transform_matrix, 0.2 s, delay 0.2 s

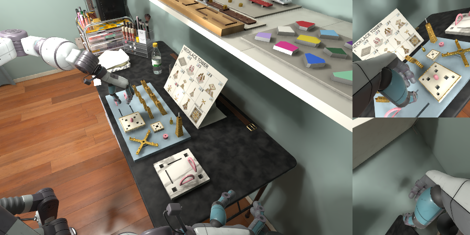R 648 -641 997, 90 31 -30, 32 -95 0, 45, tips 21 26 153, 30 91 154, 6 91 154. L 677 119 854, 1 0 -100, -87 49 -1, 23, tips 21 -37 153, 33 -80 155, 9 -79 155. Base. Camera 372 -719 1540, 44 57 -70, 78 -63 -2
right matrix: 0.287 0.322 0.902 0.648 0.099 -0.947 0.307 -0.641 0.953 0.001 -0.304 0.997; gripper: 0.045; thumb: 0.021 0.026 0.153; index: 0.030 0.091 0.154; middle: 0.006 0.091 0.154
left matrix: -0.489 -0.872 0.012 0.677 -0.872 0.489 -0.004 0.119 -0.003 -0.013 -1.000 0.854; gripper: 0.023; thumb: 0.021 -0.037 0.153; index: 0.033 -0.080 0.155; middle: 0.009 -0.079 0.155
base: 0.000 0.000 0.000

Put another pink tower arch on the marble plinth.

right matrix: 0.288 0.321 0.902 0.648 0.099 -0.947 0.306 -0.641 0.952 0.001 -0.305 0.997; thumb: 0.022 0.025 0.153
left matrix: -0.248 -0.969 -0.002 0.678 -0.969 0.248 0.000 0.233 0.000 0.002 -1.000 0.842; thumb: 0.022 -0.036 0.153; index: 0.034 -0.079 0.155; middle: 0.009 -0.080 0.155
